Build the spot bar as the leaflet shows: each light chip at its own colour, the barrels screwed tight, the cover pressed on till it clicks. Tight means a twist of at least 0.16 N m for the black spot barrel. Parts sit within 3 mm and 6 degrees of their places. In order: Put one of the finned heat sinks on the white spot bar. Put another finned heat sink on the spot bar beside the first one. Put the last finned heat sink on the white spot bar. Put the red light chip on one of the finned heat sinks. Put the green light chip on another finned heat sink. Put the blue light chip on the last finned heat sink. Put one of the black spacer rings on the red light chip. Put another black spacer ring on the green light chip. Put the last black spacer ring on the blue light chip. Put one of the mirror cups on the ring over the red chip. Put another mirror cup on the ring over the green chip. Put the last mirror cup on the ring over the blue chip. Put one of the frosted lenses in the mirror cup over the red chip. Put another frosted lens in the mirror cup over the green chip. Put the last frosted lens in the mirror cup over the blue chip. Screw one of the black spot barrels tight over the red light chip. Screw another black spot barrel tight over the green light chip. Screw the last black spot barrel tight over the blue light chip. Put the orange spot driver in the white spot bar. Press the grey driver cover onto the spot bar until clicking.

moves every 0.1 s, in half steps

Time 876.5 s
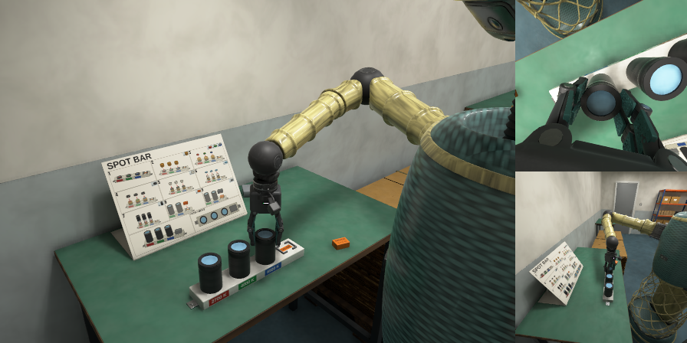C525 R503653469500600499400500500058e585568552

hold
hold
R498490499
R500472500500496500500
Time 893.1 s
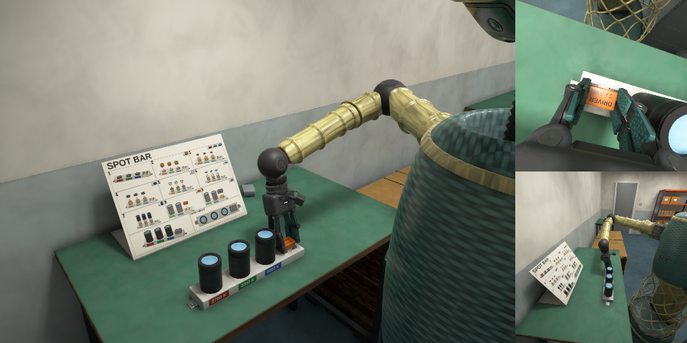C525 R518665482516597480422500437045e606578556

R501506498
hold
hold
R501502498501500498510
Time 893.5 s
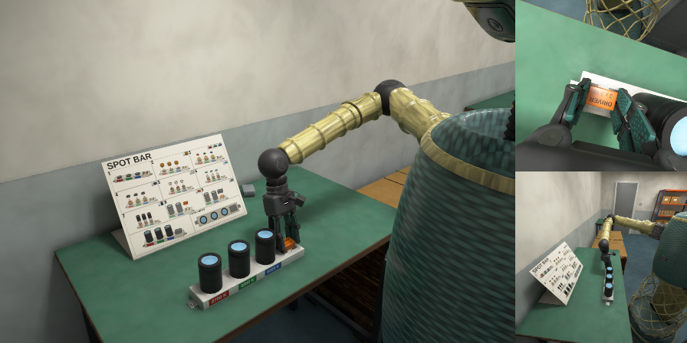C525 R518665482516597480422500437045e606578556

R501502498501500498509
hold
hold
R498490499
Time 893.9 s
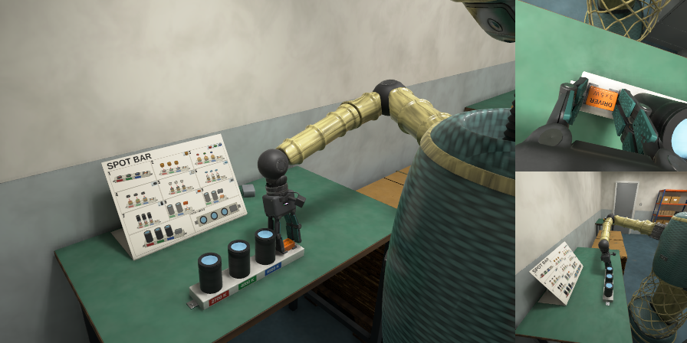C525 R518665482517597480422500437054e605578556

R498472499
R500448500500500500512e514486500
R500428500e519478501
R496424514502504501500e520476499
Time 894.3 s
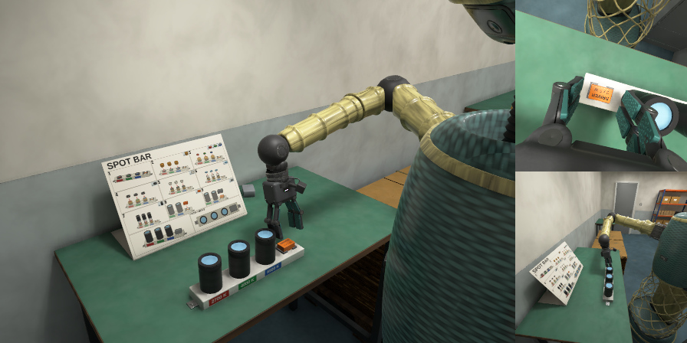C525 R518652482516597480422500437066e608575556

R490442534505508503500
R484464561508510506500
R480478588510512507500
R478490603510514507500
